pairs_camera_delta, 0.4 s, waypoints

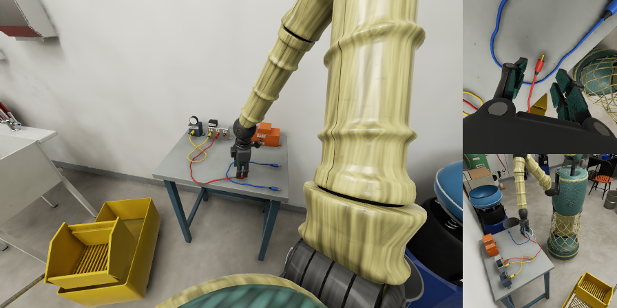R 43 69 796, -3 71 70, 14 70 -70, 56. Base. Head -40 39. Camera 629, 0 -78 -63

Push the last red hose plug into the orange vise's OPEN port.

position x=-16 y=+36 z=+42 rotation rx=-11.8 ry=-0.6 rz=+4.7 grip=-24 | base forward=+0 left=+0 turn_left=+0.0
